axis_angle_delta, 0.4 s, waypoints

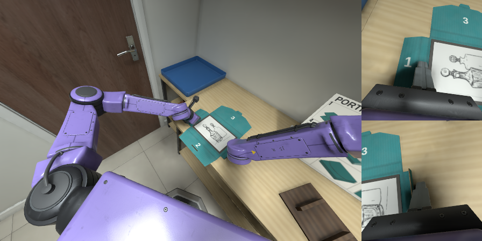R 449 -179 18, 51 -32 -80, -54 -84 0, 0. L 564 78 20, 55 -34 -76, -54 -84 -1, 0. Base. Camera 118 25 587, 56 20 -80, 34 -94 0

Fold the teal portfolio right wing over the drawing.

right position: 0.7 0.8 -0.1; rotation: -0.07 0.02 1.00 0.5
left position: 0.0 -0.1 -0.5; rotation: 0.07 1.00 0.00 0.6; gripper: 0.0
base: 0.0 0.0 0.0
